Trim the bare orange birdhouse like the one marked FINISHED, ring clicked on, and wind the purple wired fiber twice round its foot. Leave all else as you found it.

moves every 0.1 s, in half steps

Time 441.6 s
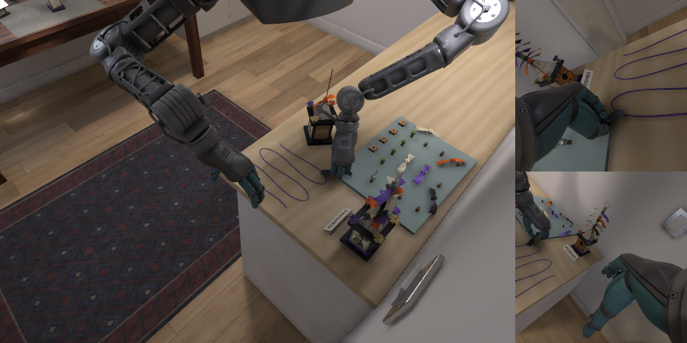C552 R490649360500600500590500457096t515488623i521606624m504606625r487607622e414615438 L563696410511599509517489598010t515466625i524442626m507441625r490460566e637597449

Lt500496498i499502499r500500499
Li499501499m499500499r500500498
Lt500493498i500502499m499502499r500500497
Lt500495499
hold
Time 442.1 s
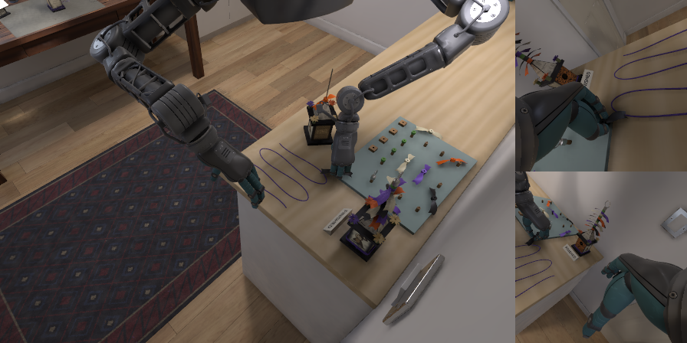C552 R490649360500600500590500457096t515488623i521606624m504606625r487607622e414615438 L563696410511599509517489598008t515465624i524443625m506441625r490460563e637597449

hold
L500496500r500499499
L500490500
L500476500503504499500e502478495
L500464504506508496500e501464489
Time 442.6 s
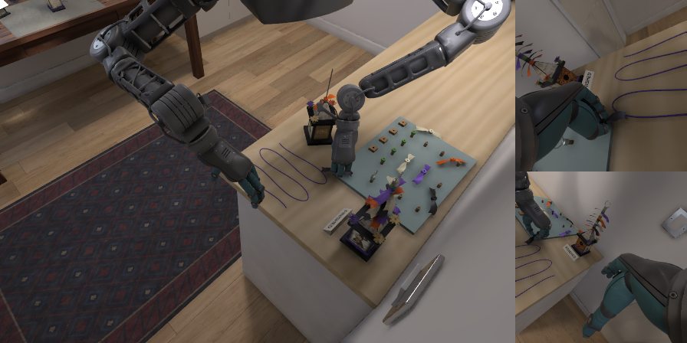C552 R490649360500600500590500457096t515488623i521606624m504606625r487607622e414615438 L563693410511599509518489598008t514465624i524443625m506441625r490459562e638595449

L498454510513518491500e496444480
L495446515523530484500e495446482
L493442521531544481500e494448484
L489444528537554482500e495470491
L488442532539560482500e499488497
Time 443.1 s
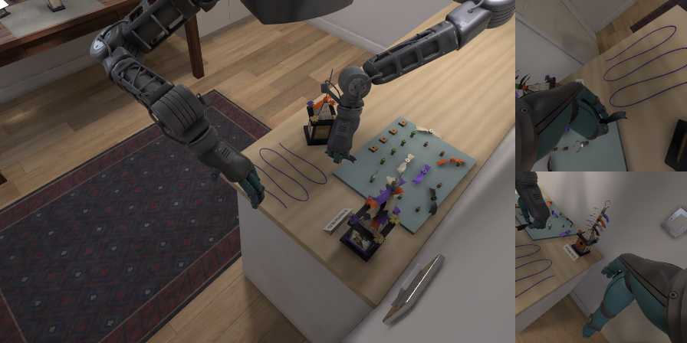C552 R490649360500600500590500457096t515488623i521606624m504606625r487607622e414615438 L563679415529593523544466583007t514465624i524443625m506441625r490459562e637583445

L489440534537564486500e494480493
L489442534535568492500
L490440533532568497500
L490438533530568501500
L487438534529570504500
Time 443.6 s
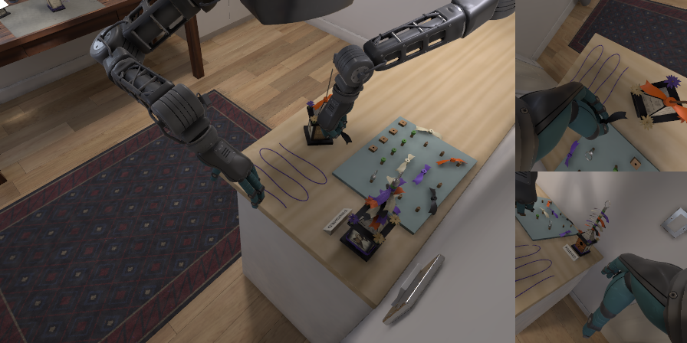C552 R490649360500600500590500457096t515488623i521606624m504606625r487607622e414615438 L561662424550583523578445530007t514465624i524443625m506441625r490459562e635576443

L485438533528570506500
L485436533526568510500
L484434535527568512500e492486494
L486432535526570514500
L486428535525570518500
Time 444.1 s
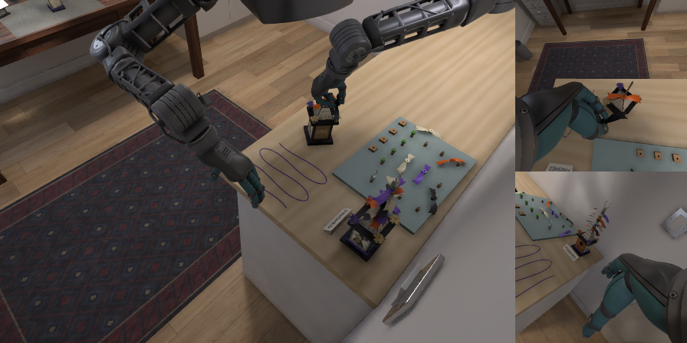C552 R490649360500600500590500457096t515488623i521606624m504606625r487607622e414614438 L557645432552585508581453465007t514465624i524443625m506442625r490459562e633572442

L487428538524568520500
L490432537521568521500
L492438538521568523500e492496494
L493450539520568524500e492496494
L496462538518566524500e492498494
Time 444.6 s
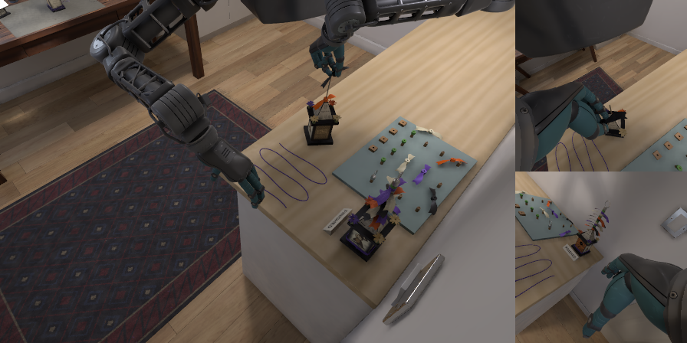C552 R490649360500600500590500457096t515488623i521606624m504606625r487607622e414615438 L553628442534594496548478415007t514465624i524443625m506442625r490459562e631572441

L498478539518566524500e492506494
L498492539517566525500
L500506538517566525500
L503514537515562525500
L502518529512550521500
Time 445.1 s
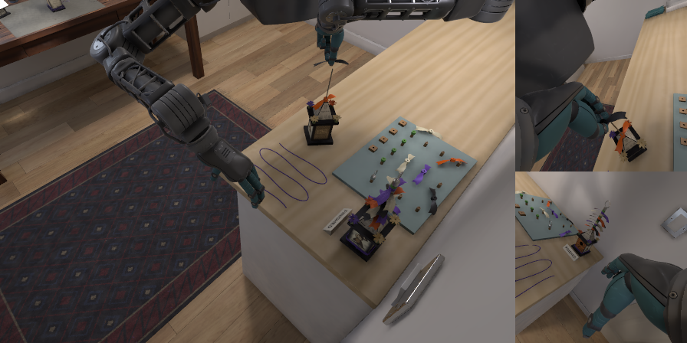C552 R490649360500600500590500457096t515488623i521606624m504606625r487607622e414615438 L552626452508600496493497400007t514465624i524443625m506442625r490459562e629578440

L501518522510536516500e497520501
L500516513507522508500
L502512505503510503500
hold
hold
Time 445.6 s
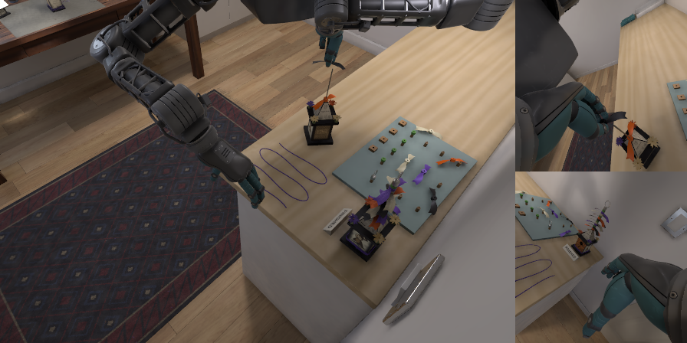C552 R490649360500600500590500457096t515488623i521606624m504606625r487607622e414615438 L552630456500600501475500403007t514465624i524443625m506442625r490459562e629582440

hold
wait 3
L504502495
L509502489
L513504482e509492504
L515504481502500501500e507482503
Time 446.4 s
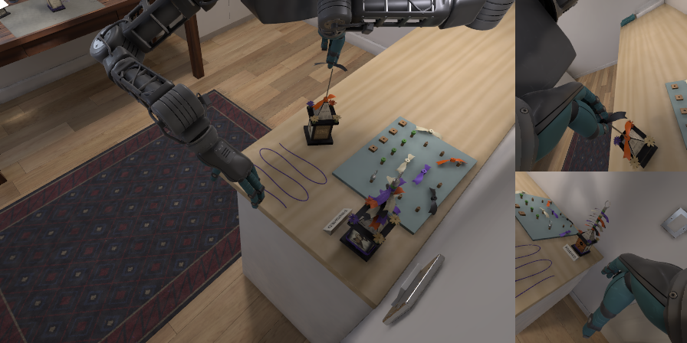C552 R490649360500600500590500457096t515488623i521606624m504606625r487607622e414614438 L554630454500600501475501403007t514465624i524443625m506442625r490459562e630581441

L509506489e508478501
L503508499e503480499
L498508504e496492498
L499508502
L500508500
